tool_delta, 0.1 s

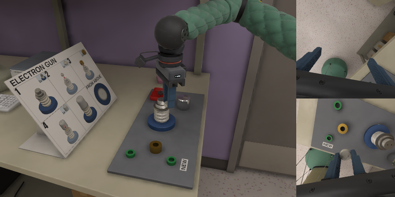R 57 366 624, 0 100 -1, -30 1 95, 25. L -277 243 199, 0 100 0, -10 0 99, 110. Camera 557, -1 49 87, 100 2 0

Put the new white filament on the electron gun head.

R489555499499499509496 L500500500500500500500
